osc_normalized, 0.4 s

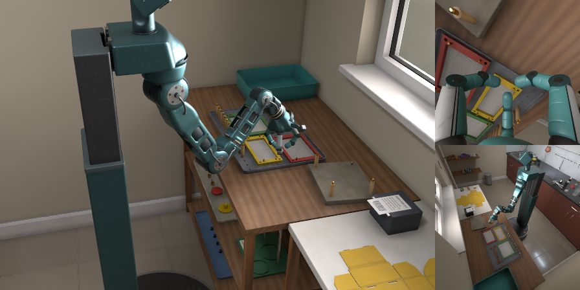R 518 142 90, 9 0 -100, -100 -4 -9, 28, tips 0 -22 137, 20 11 136, -19 11 136. Base. Camera -130 -1299 1056, 23 82 -52, 96 -27 0

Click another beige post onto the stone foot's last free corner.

[-0.387, 0.408, -0.017, -0.013, 0.085, 0.155, 0.62, 0.000, 0.000, 0.000, 0.000, 0.000, 0.000, 0.000, 0.000, 0.000, 0.000, 0.000, 0.000]
